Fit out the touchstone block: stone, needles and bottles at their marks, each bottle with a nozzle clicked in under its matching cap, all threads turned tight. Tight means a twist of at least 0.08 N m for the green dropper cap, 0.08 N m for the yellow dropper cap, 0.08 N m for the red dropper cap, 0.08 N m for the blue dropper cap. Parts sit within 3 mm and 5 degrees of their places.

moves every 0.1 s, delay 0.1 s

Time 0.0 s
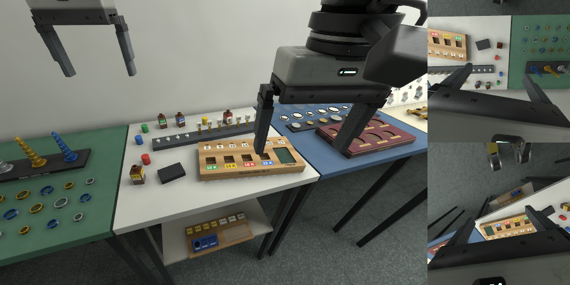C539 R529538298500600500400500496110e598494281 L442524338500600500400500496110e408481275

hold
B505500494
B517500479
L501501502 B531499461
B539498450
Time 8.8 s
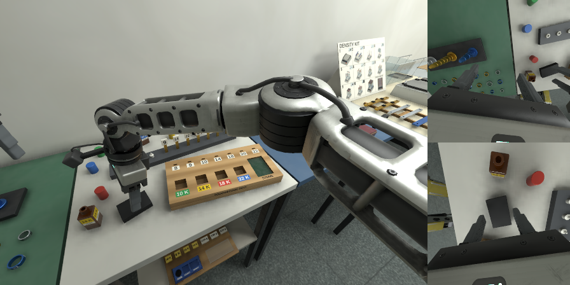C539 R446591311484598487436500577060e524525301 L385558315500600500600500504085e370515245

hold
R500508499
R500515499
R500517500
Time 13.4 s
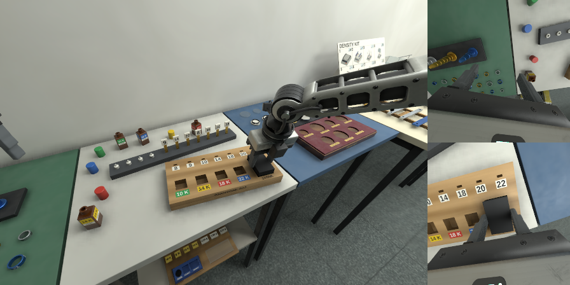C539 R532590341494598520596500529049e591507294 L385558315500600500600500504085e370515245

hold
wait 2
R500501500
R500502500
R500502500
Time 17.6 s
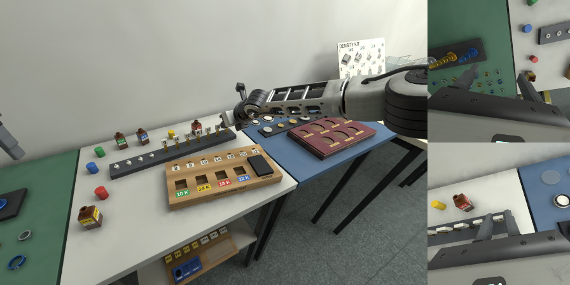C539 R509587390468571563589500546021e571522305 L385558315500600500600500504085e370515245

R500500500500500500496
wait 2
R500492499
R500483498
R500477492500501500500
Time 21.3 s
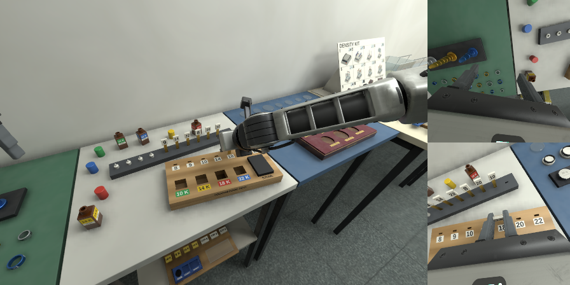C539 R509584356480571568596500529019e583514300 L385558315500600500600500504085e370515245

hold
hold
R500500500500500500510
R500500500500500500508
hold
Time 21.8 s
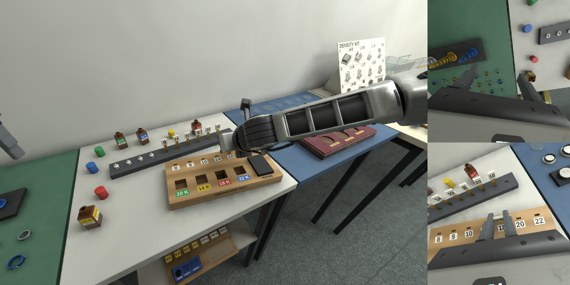C539 R509584356480571568596500529029e583514300 L385558315500600500600500504085e370515245

hold
hold
hold
hold
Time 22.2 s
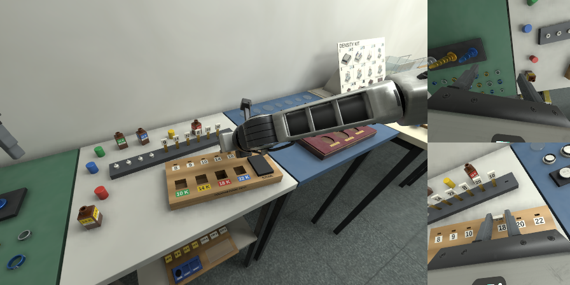C539 R509584356480571568596500529027e583514300 L385558315500600500600500504085e370515245

hold
hold
hold
hold
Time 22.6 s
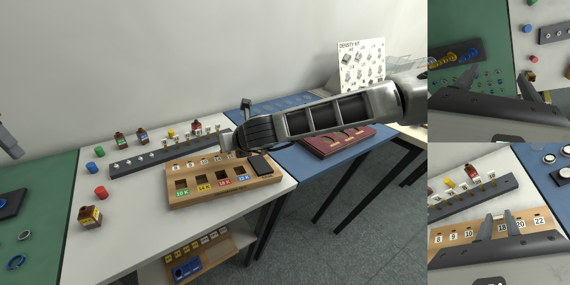C539 R509584356480571568596500529027e583514300 L385558315500600500600500504085e370515245

hold
R500491500e500490498
R500481501
R499472502
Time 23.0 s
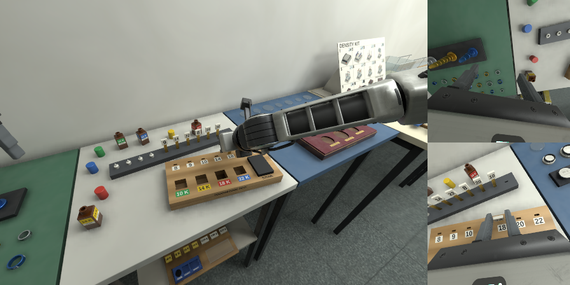C539 R509582356480571568596500529027e583511299 L385558315500600500600500504085e370515245

R498469507500499500500
R493480521500496500500
R489496536500493500500e486500506
R486506543500492500500e479505510
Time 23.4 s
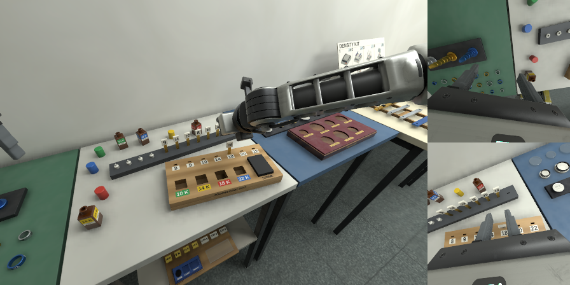C539 R507572363477571567595500533027e580507299 L385558315500600500600500504085e370515245

R486507544500492500500
R487507540500492500500
R489508534500493500500
R493510522500495500500
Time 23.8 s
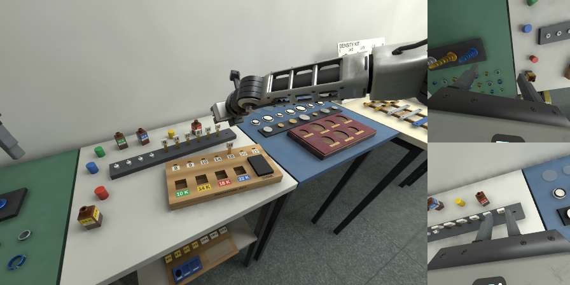C539 R502575381469571563590500543027e570513304 L385558315500600500600500504085e370515245

R497511510
R499507503
R500503500
hold
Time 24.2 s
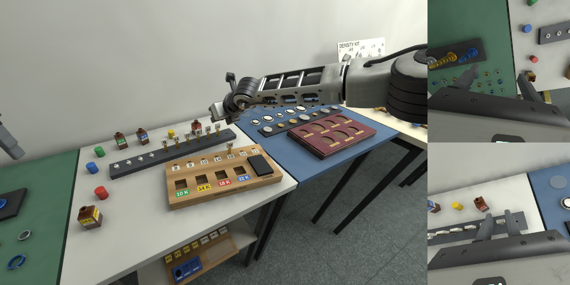C539 R500578385467571562589500546027e568516305 L385558315500600500600500504085e370515245

hold
hold
R500509500
R499517500
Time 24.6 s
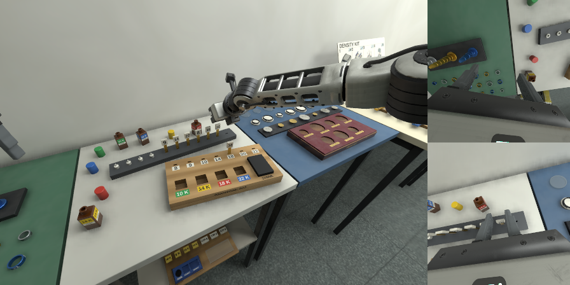C539 R500580385467571562589500546027e568517305 L385558315500600500600500504085e370515245

R499520500
R500517500
R500510500
hold
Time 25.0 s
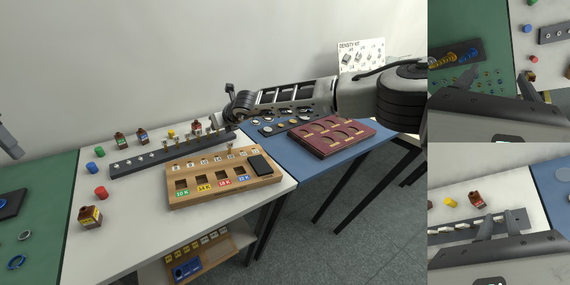C539 R500587385467571562589500546027e567521306 L385558315500600500600500504085e370515245

R500500500
R500500500500500500489
hold
hold
hold
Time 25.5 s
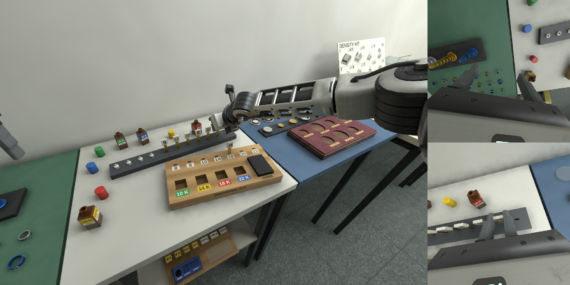C539 R500587385467571562589500546019e567521306 L385558315500600500600500504085e370515245

R500500500500500500496
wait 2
R500490500e500492499
R499479499e502484497
R498471493500501500500
R496470485500503500500
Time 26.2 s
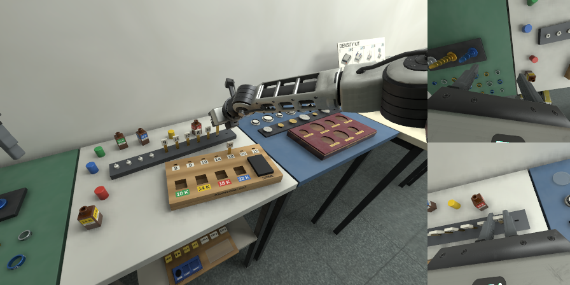C539 R500579384468571563589500546019e568515305 L385558315500600500600500504085e370515245

R491480472500505500500
R486493460500506500500
R484501453500507500500
R483503452500507500500e493491499
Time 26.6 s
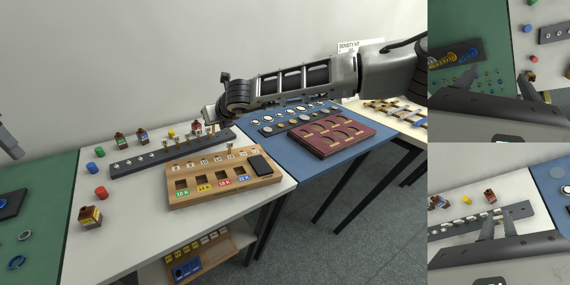C539 R494574368473571565593500538019e570509303 L385558315500600500600500504085e370515245

R484503454499507500500e488491500
R486504459499507500500e486495501
R491508473
R496511488500502500500
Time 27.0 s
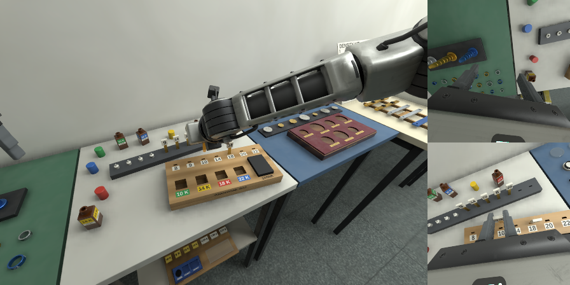C539 R489576351479571568596500529019e565507303 L385558315500600500600500504085e370515245

R499508496
hold
hold
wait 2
R500503501
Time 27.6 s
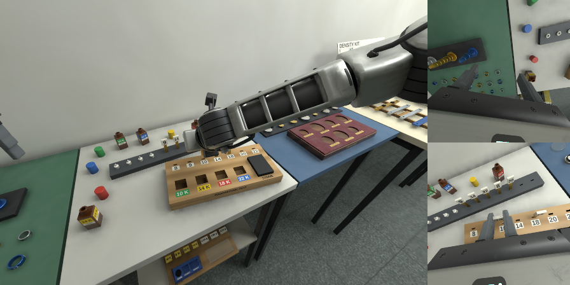C539 R488578350480571568596500529019e564508304 L385558315500600500600500504085e370515245

R500505501
R499506500
R499506500
hold
